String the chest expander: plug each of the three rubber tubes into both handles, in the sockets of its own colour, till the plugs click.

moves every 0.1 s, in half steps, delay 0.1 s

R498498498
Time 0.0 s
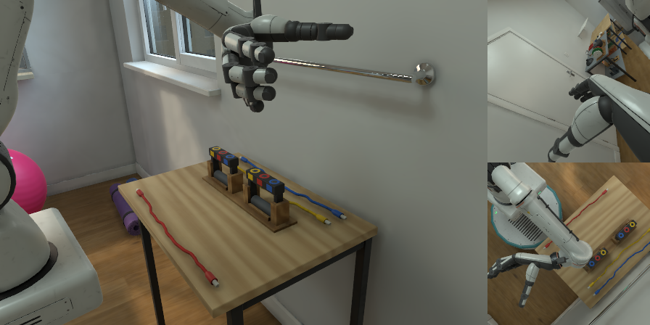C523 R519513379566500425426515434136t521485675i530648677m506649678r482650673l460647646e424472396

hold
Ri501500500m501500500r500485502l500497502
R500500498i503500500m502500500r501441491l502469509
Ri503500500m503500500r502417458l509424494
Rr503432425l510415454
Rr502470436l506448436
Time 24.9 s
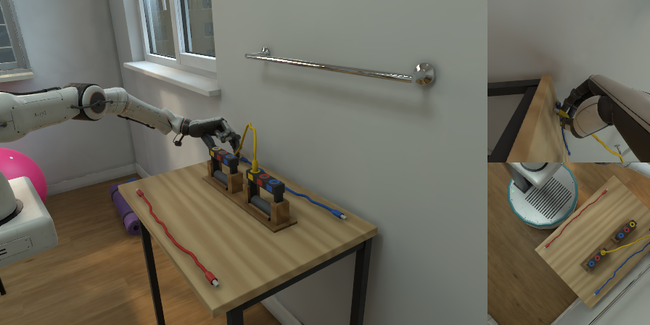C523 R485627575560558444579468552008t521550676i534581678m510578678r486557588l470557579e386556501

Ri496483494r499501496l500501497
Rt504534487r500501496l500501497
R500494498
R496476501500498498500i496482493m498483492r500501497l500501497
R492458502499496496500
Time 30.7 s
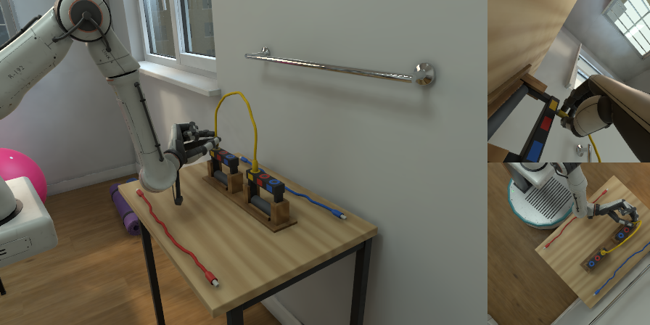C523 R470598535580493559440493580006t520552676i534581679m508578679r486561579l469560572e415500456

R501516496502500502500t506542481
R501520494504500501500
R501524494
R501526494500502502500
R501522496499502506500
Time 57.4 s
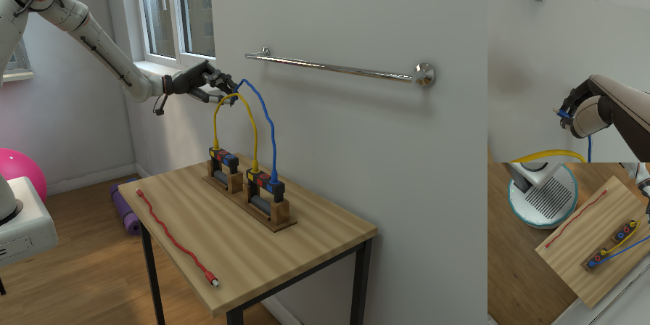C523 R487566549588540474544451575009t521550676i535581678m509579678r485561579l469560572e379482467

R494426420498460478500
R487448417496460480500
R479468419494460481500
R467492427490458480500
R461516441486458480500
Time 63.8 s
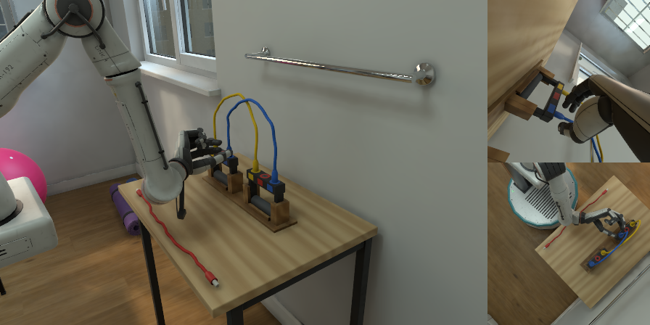C523 R476599511581502558442491581037t521537677i534595678m509596678r486558590l470555583e419496439

R496502419501520545500r500499502
R512508410504522548500
R519512404504524550500
R524514399504526550500
R524512397502526549500
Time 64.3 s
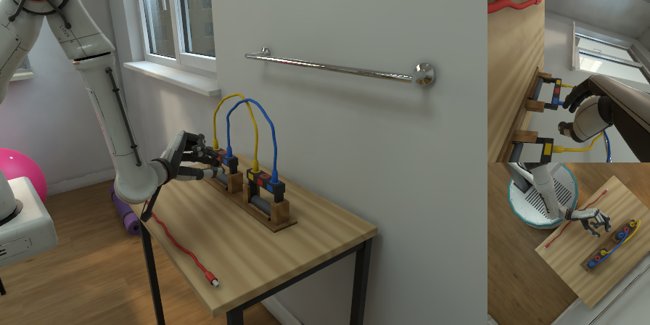C523 R474603489583534545465470589035t521539677i534594678m509595678r486557594l469556585e411486426

R521512396502528549500
R517512394502530549500
R511512396501530547500
R507512396501532547500
R503510397501534545500
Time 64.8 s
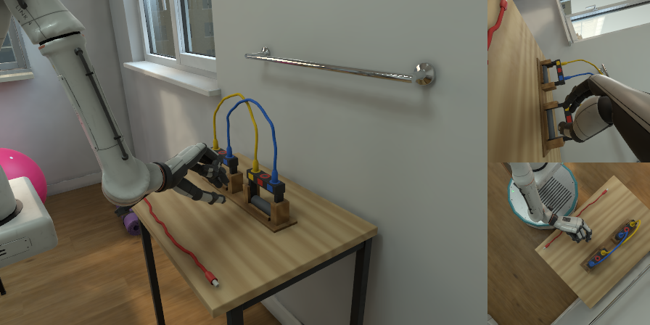C523 R478608460568568528503459591035t521539677i534594678m509595678r486557594l469556585e402479414

R498508398499536545500
R492508400499536545500
R490508402499536543500
R487510405496538542500
R485510407496538542500
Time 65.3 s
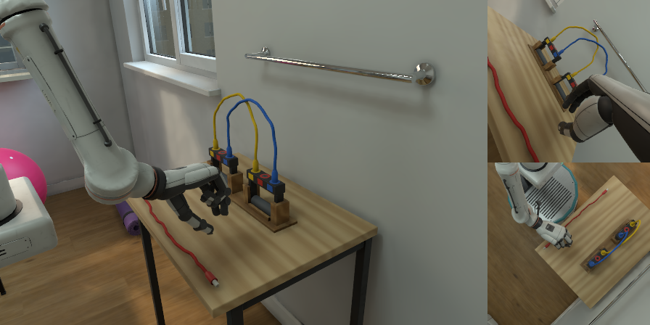C523 R475613432541590512546468583035t521539677i534594678m509595678r486557594l469556585e391473407

R485510415496538540500
R486510421496540540500
R490510439495536538500
R497508456496532531500
R504516481496520519500
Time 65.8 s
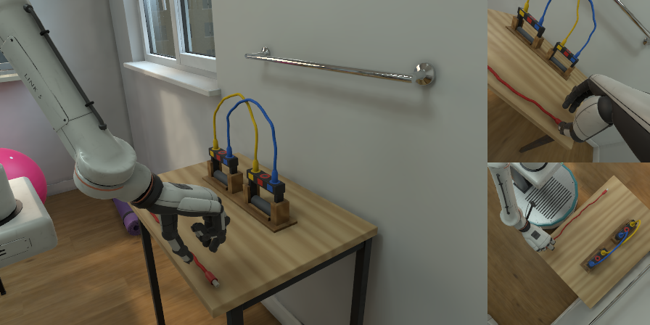C523 R470616412511599504577489563034t521539677i534594678m509595678r486557594l469556585e386471405

R508522498496510509500
R505518503
hold
hold
R500498500500500500500
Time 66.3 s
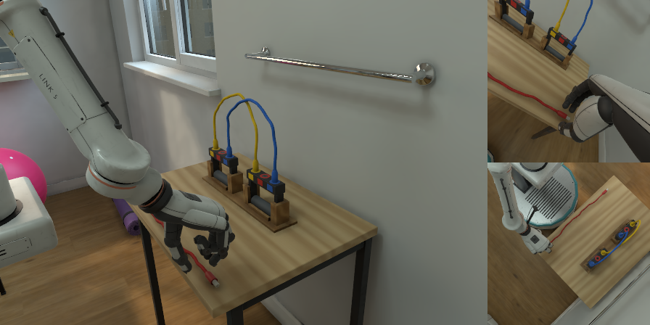C523 R470621408498600501585501553034t521539677i534594678m509595678r486557594l469556585e390473405

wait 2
R498498500
hold
R498498502
R497498505
hold
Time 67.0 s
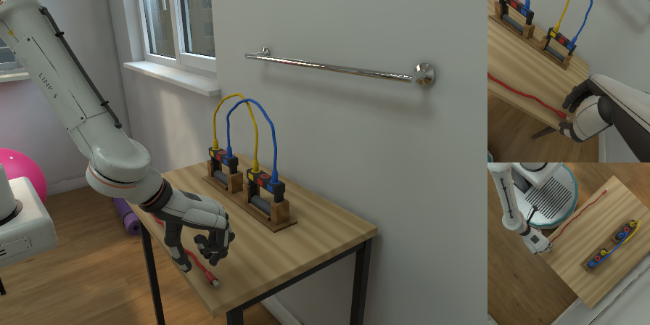C523 R470621408498600501585501553034t521539677i534594678m509595678r486557594l469556585e389473405

hold
hold
R509514506t500506500i500495500m500494500
R521530512500498500500
R521546514t500506500i500494500m500494500
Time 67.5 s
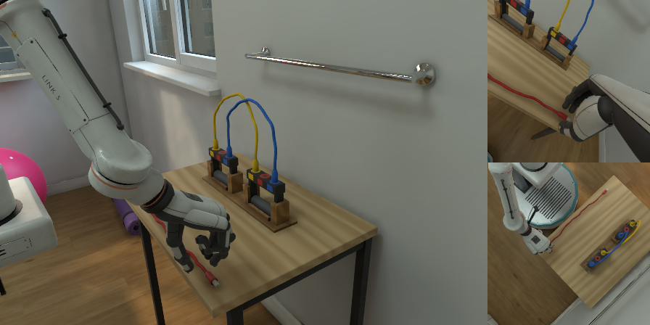C523 R471623409498600501585501553029t521542677i534591678m509592678r486557594l469556585e390473405

R515550513t500505500i500494500m500494500
R506540507498500500500t500505500i500494500m500494500
R502522502t500505500i500494500m500494500
R500508500t500505500i500494500m500494500
Rt500501500i500494500m500500499
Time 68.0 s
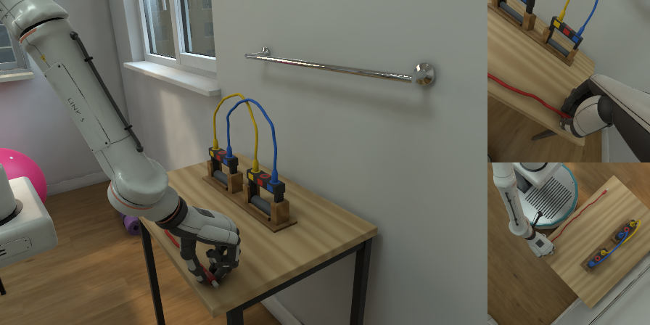C523 R474632411497600501584502554013t522548677i534582678m509582678r486557594l469556585e400479404

Ri500493499m500501499
Rt500510497i499496498m500496498r500500499l501500499
Rt502523492i498492496m499489496r500501496l501500497
R496504501500500500500t503534487i497487494m499484494r500500496l501500496
Rt504536486i496484494m499483493r500500496l501501496
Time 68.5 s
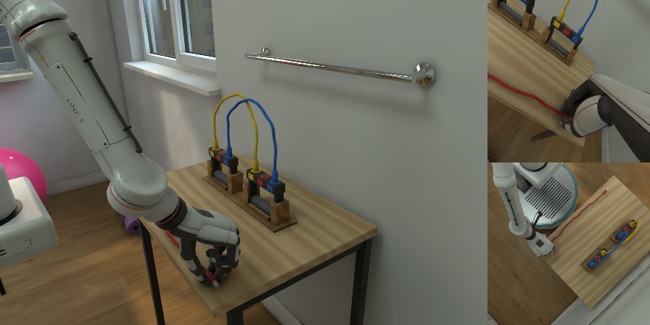C523 R474632411498600501584502554009t522550677i534579678m509582678r486557591l470556583e401479404

Rr500500496l501501496
Rr500500496
Rr500501496l500501497
Ri497483493r500501496l500501497
hold
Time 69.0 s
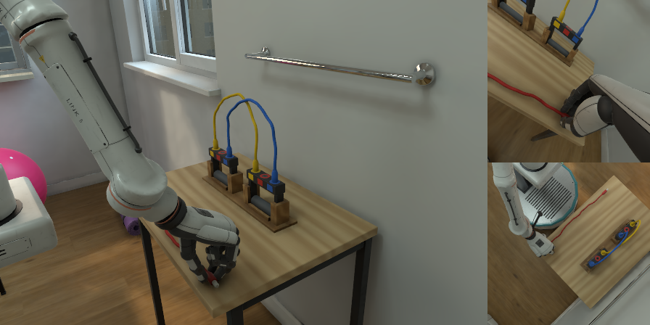C523 R474632411498600501584501554008t522551677i533579678m509581678r486558585l470557577e400479404

Rr500501496l500501497
hold
R496500501
R498480500r499502498l500501498
R502460500504500499500
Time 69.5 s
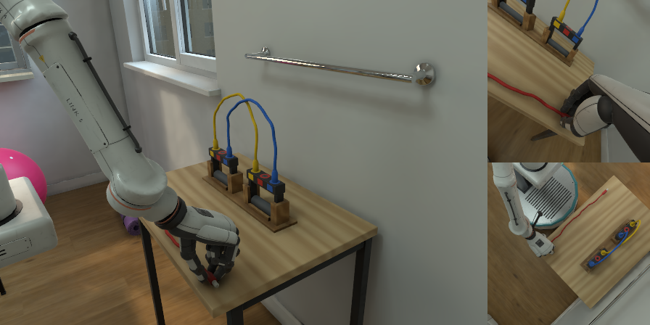C523 R474632411498600501584502554008t522551677i534579678m509581678r486559581l469559574e400479404

R502452498516502497500
R498460500529504494500
R497468505539506492500
R497470513544508493500
R498470519544510493500
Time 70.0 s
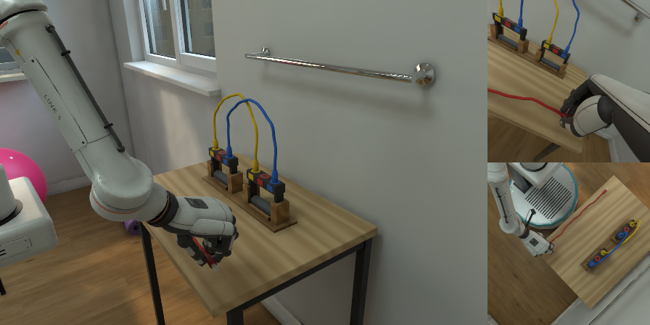C523 R474621413503597523586486550008t522551677i534579678m509581678r486560580l469560572e396477401

R499470523544510493500
R499474525544510493500
R500476529544512493500
R500476531544514493500
R503476534544514493500
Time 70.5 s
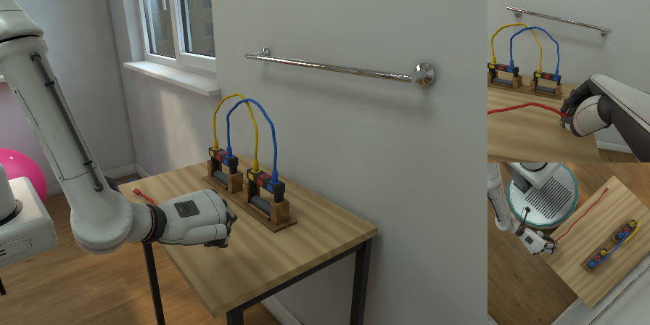C523 R475612422513581557588464531008t522551677i534579678m509581678r486560580l469560572e400482393

R505478536542514495500
R506476540542516495500
R508474541542518495500
R509474543542518495500
R514476546542520497500
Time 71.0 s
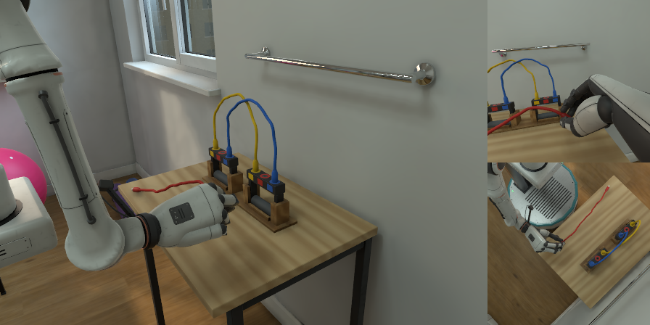C523 R478604433526555580588453503008t522551677i534579678m509581678r486560580l469560572e408489390

R516476548543522499500
R517478552541522502500
R519480553537524503500
R524480558538526505500
R527482562536528507500
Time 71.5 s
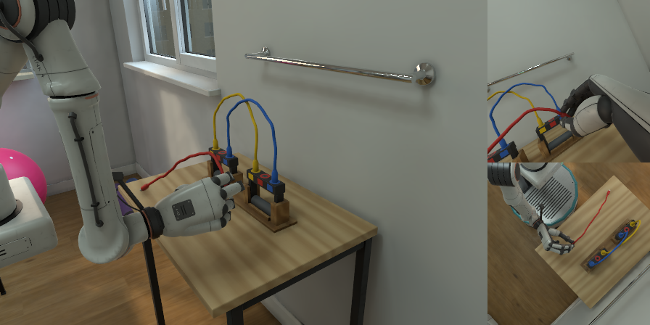C523 R484596446543525587586459469008t522551677i534579678m509581678r486560580l469560572e418496399

R525484562532530508500
R525486560530530508500
R525488560528532509500
R527492560526536507500
R525498562524538507500
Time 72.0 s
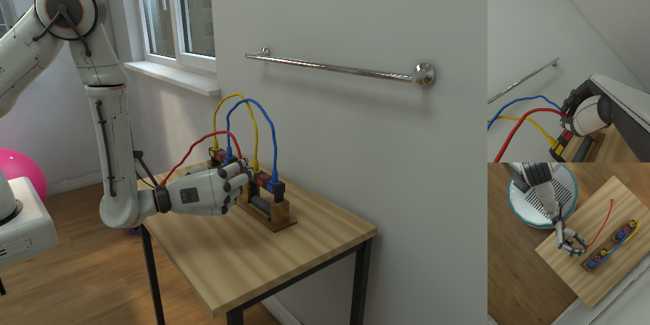C523 R493592462564506576575478438008t522551677i534579678m509581678r486560580l469560572e422498428

R524504558522538510500
R525512552518536511500
R526518546516532509500
R528520537510522508500
R528518527503510505500
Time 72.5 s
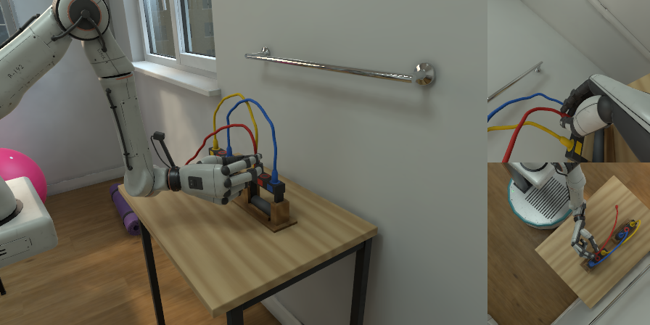C523 R502594475584499554554496416008t522551677i534579678m509581678r486560580l469560572e414500456

R518512511
hold
hold
hold
R500498500
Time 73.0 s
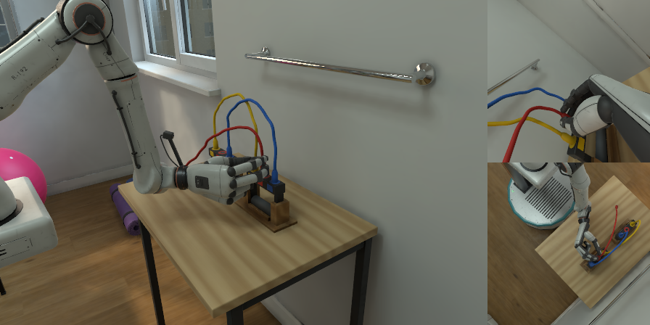C523 R506596477586501552552497414008t522551677i534579678m509581678r486560580l469560572e414502459

hold
hold
R504502497
R505504497502500500500
R504506497
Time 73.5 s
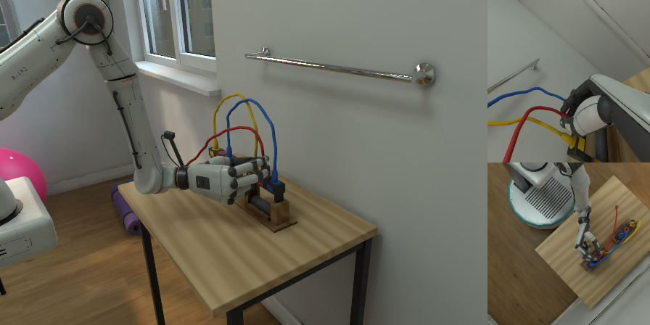C523 R506597477586501552552497414008t522551677i534579678m509581678r486560580l469560572e414502459

R500506498
R498504498
R498506498
R498506500
R500506500
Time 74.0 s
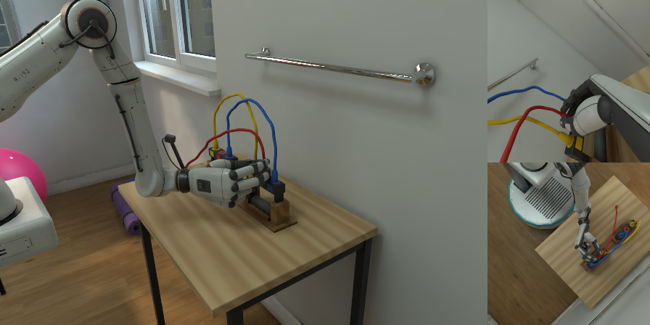C523 R507599477586500552552497414008t522551677i534579678m509581678r486560580l469560572e415504459

hold
hold
hold
hold
R500504498t504539483i496481492m498481490r500501499
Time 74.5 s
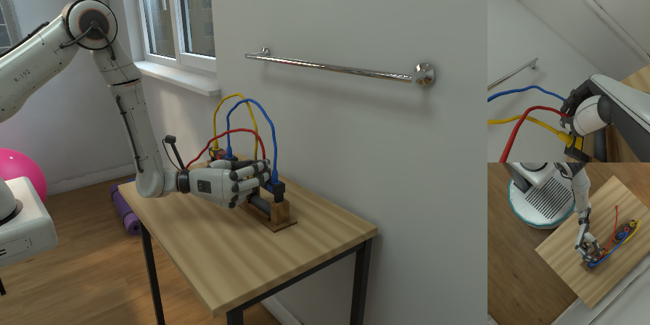C523 R507599477586500552552497414008t522551677i534579678m510581678r486560580l469560572e416505460

R500506500t504542481i495480491m498479489
R500512500500500500500t504543481
R500516500
R500516500500500498500
R498520498499500496500i495479491
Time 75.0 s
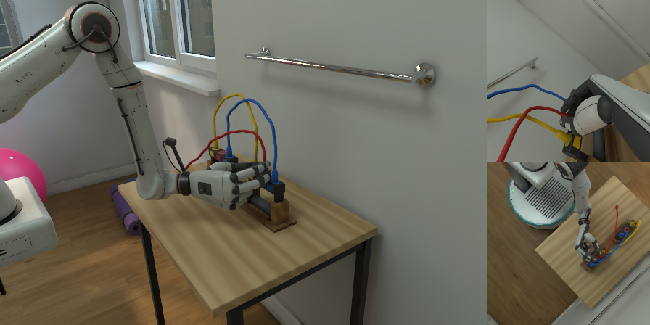C523 R507600477586499552552497414008t522552677i534579678m510581678r486561579l469560572e416507460

R498522498497500496500
R498524500498500498500
R498518500496500503500
R500520500498500509500
R502520498504500509500
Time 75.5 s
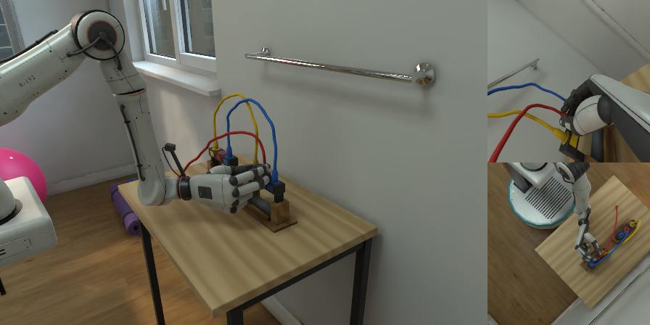C523 R507602477586498552551493414008t523552677i533580678m510581678r486561579l469560572e418511461

R500522498507500507500
R500524498505500505500
hold
R500522498501500506500
hold
R500520498t503541481
R500508498499500504500t501529488i498486494m498486493r500499502l501499502
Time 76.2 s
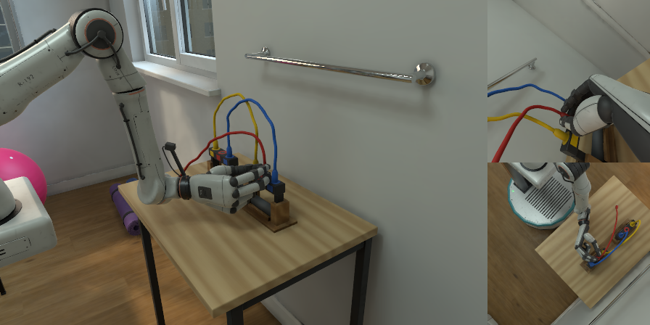C523 R507602477586497552552497414008t523552677i533580678m510582678r486561579l469560572e418510461

R500496500497500505500t499506496i500502498m499501497r500498508l502497508
R500496500t498489500i501512500m500511500r500495509l501498508
R497496496t498486500i501514500m500512500r500498510l501498509
R481490486t499485501i500512501m499512502l500499506
R460484475498500500500t500494500i500504500m498509501r500501505
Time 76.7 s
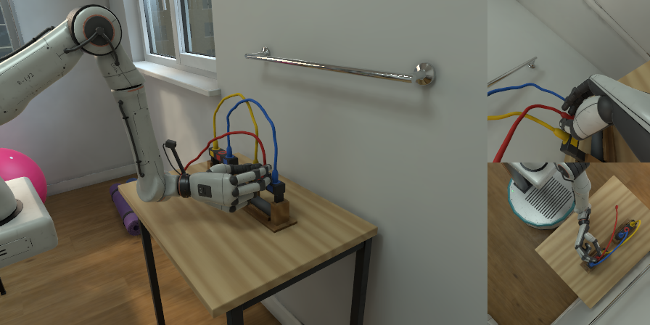C523 R507602477586499552552497414019t522547676i534587678m510587677r486557588l470557580e417508461

R443486471488500500500m499503500
R434488475475498499500t500502500i500499500m500498500
R430492498461498498500
R430496527451496498500
R428498545446496497500
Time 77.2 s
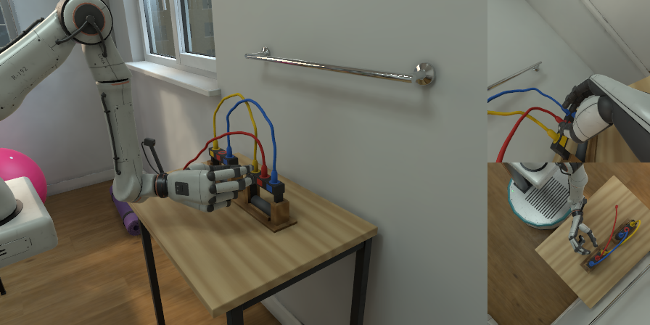C523 R492599472585510551552482417035t521539676i534594678m509595678r486557594l470556585e412502461

R427500554444494497500
R425502562444494497500
R425502564446492495500
R424504567444492495500
R425506564444490497500
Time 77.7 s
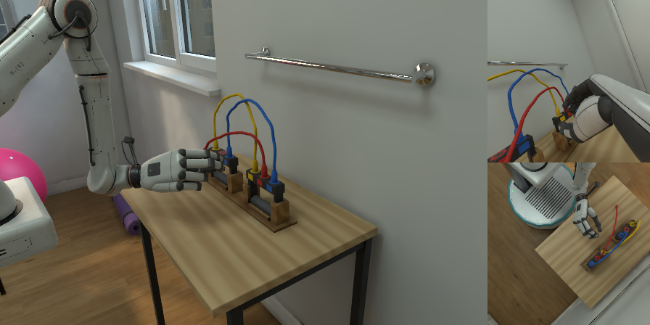C523 R472601486584534543555443439034t521539676i534594678m509594678r486557594l470556585e399500474

R429508563445488499500
R433510563445488499500
R437512562447486499500
R443514559447484501500
R448516556445482503500
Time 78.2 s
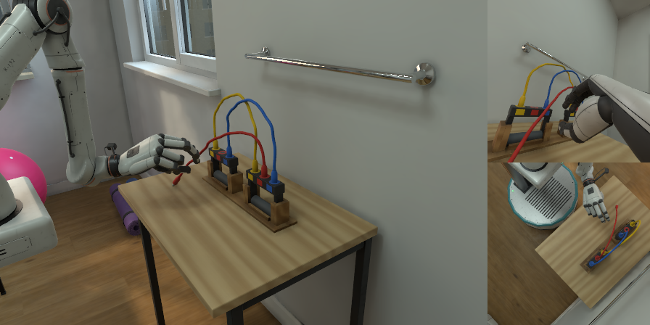C523 R454604501581550529557421476034t521539676i534594678m509594678r486557594l470556585e381497482

R452518555445480503500
R457518550448480505500
R460518545448478505500
R463518540448476507500
R466518535450476506500
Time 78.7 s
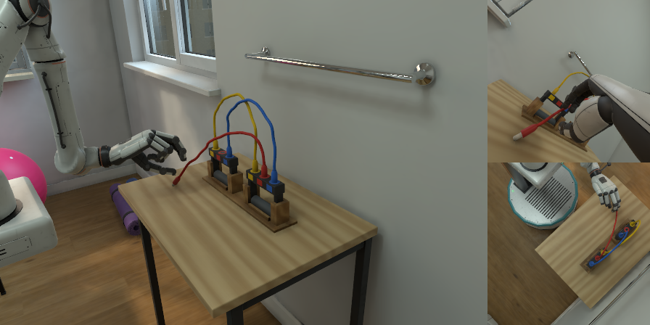C523 R440610516577563511558424530034t521539676i534594678m509594678r486557594l470556585e370492482

R470516531450474506500
R471516526451474508500
R471514520451474508500
R473512516453472508500
R480508510457472509500
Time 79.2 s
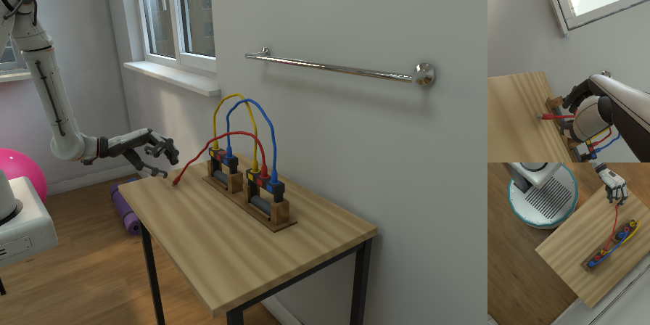C523 R432616524574568495549452573034t521539676i534594678m509594678r486557594l470556585e366485476

R489506506465476507500
R503510504476484505500
R514516499491492504500
R514512497
R505502497500500502500
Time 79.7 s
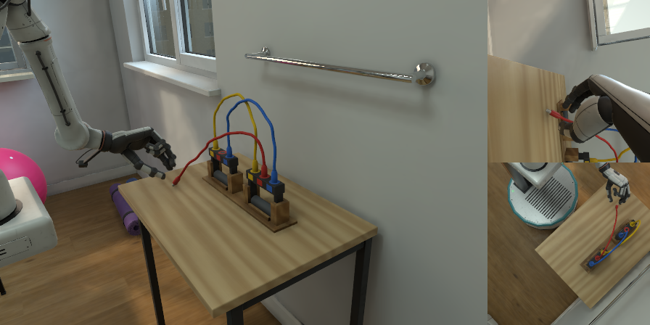C523 R430619525573568488536478591034t521539676i534594678m509594678r486557594l470556585e367481471

hold
R500498498
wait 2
R502498498
R503500495
hold
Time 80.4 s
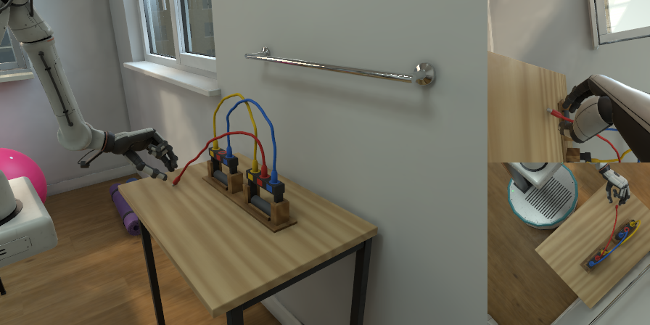C523 R431620525572568488536478591034t521539676i534594678m509594678r486557594l470556585e367482471

hold
hold
R507510505500496498500t500504500i500495500m500495500
R517522511500492498500
R526530509500492498500t500504500i500495500m500494500
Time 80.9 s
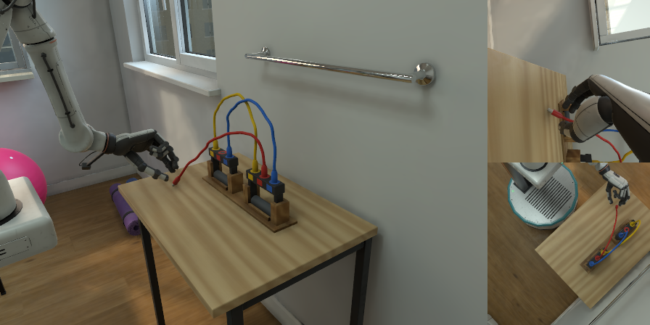C523 R432622526573568489534478591030t521541676i534592678m509592678r486557594l470556585e368482472

R530530506502494498500t500504500i500495500m500494500
R524522499502496500500i500495500m500494500
R516512497t500504500i500495500m500494500
Rt500504500i500495500m500494500
Rt500504500i500495500m500494500
